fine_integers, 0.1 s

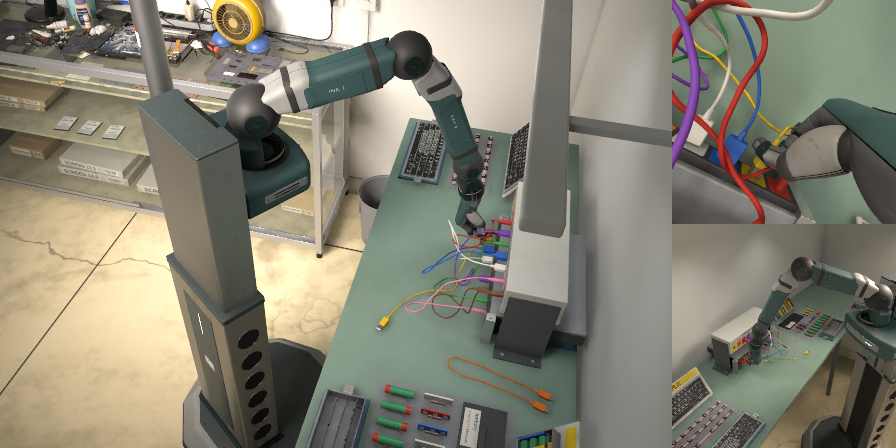R 550 -309 68, 43 -62 -65, -22 63 -74, 0, tips 45 51 116, 19 52 121, 5 40 64. Base. Camera -528 -981 1255, 46 56 -69, 77 -63 0
55012,-30910,6775,-5423,25424,-11012,0,4512,5051,11613,1945,5162,12128,521,4009,6420,0,0,0

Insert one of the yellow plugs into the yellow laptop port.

55191,-31171,6992,-4829,24453,-11720,0,4011,4876,11820,2008,4783,12024,565,4044,6404,-2,0,-2
